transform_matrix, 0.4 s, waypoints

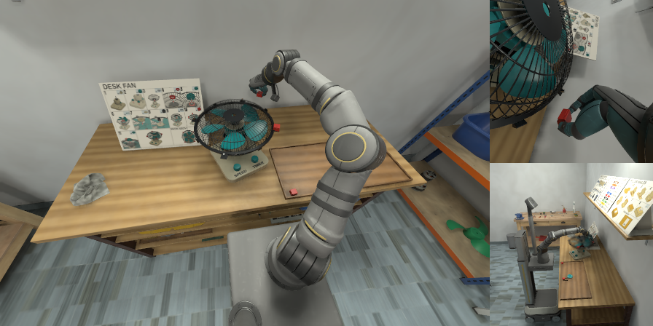R 637 -9 246, 46 -31 -83, 55 84 -1, 9, tips 13 24 104, 13 54 105, 6 38 53. Base. Head -9 53. Camera 13 147 607, 60 -9 -79, -15 -99 0
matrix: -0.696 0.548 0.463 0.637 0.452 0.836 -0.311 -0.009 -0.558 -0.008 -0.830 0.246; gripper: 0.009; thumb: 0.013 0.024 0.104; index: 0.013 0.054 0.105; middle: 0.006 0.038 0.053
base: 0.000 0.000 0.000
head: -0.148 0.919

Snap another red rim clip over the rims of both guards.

matrix: -0.777 0.337 0.532 0.680 0.275 0.941 -0.196 0.057 -0.567 -0.006 -0.824 0.238; gripper: 0.000; thumb: 0.014 0.036 0.101; index: 0.015 0.042 0.102
